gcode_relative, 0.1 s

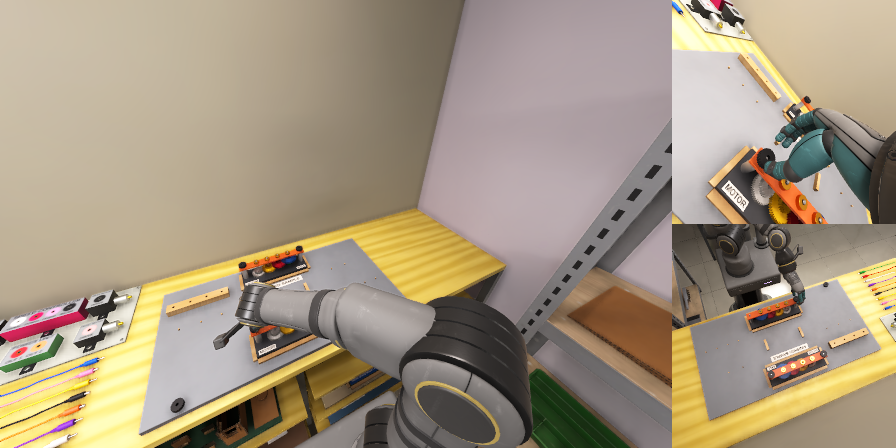R 413 168 110, 5 1 -100, 99 14 5, 30, tips 13 18 104, 20 60 106, 6 61 105. Base. Camera 20 122 625, 76 -35 -55, -42 -91 0

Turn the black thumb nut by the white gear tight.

G91 G1 X0.0 Y0.0 Z0.0 A0.0 B0.0 C1.0 S29.8
